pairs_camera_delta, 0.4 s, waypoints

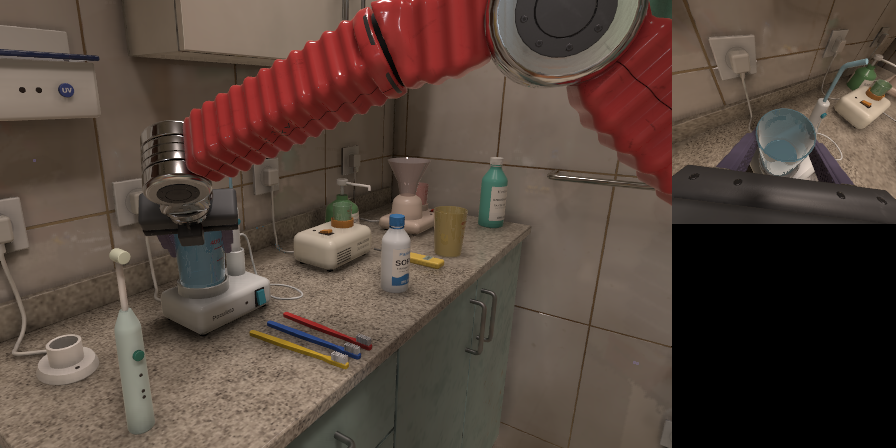R -230 38 761, -17 39 91, 97 -7 21, 76. Camera 374, 0 -96 -28

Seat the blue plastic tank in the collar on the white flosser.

position x=-2 y=+8 z=+2 rotation rx=-0.6 ry=-5.8 rz=-1.5 grip=-10
